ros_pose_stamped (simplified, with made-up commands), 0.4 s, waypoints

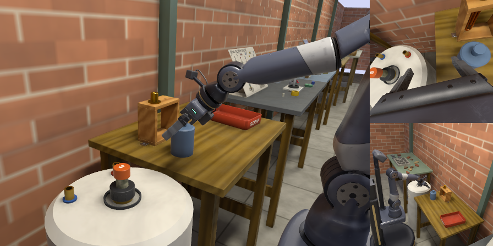R 504 110 116, 66 15 -74, 24 -97 0, 102. Base. Camera 76 725 402, 51 -79 -34, -83 -55 5
pose: {position: {x: 0.5038, y: 0.1104, z: 0.1157}, orientation: {x: -0.926, y: -0.111, z: -0.359, w: 0.040}}
gripper: {position: 0.1019}
base: {forward: 0.0000, left: 0.0000, turn_left: 0.000}

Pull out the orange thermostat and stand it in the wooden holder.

pose: {position: {x: 0.4826, y: 0.2682, z: 0.1113}, orientation: {x: -0.889, y: -0.257, z: -0.363, w: 0.106}}
